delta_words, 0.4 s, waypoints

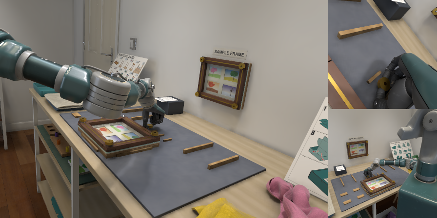R -26 372 983, -1 100 1, 49 0 87, 11, tips 17 29 107, 17 65 108, 6 44 64, -10 41 58, -22 41 52. Base. Camera 1188, 3 27 96, 100 -10 0

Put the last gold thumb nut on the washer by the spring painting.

R left 8 up 57 away 3 ccw 6 close 4t500502499i500496498m500501500r499501500l500500500 B500500500
